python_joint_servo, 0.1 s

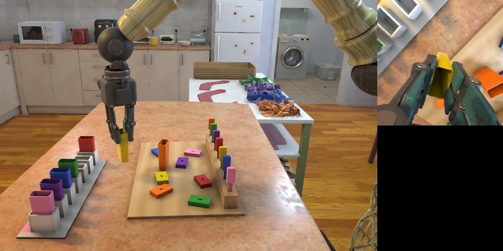R joints 144 22 -23 92 -4 -48 74, 709 -607 136, 0 0 -100, -98 21 0, 23. Torso joints 647. Base. Camera 1112 126 454, -62 -71 -34, -75 66 1
arm.servo_j([2.521, 0.377, -0.394, 1.599, -0.073, -0.835, 1.297])
arm.gripper.move(0.023)
torso.move(0.647)
base.move(0.000, 0.000, 0.000)

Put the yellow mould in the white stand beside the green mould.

arm.servo_j([2.505, 0.414, -0.358, 1.538, -0.124, -0.873, 1.174])
arm.gripper.move(0.021)
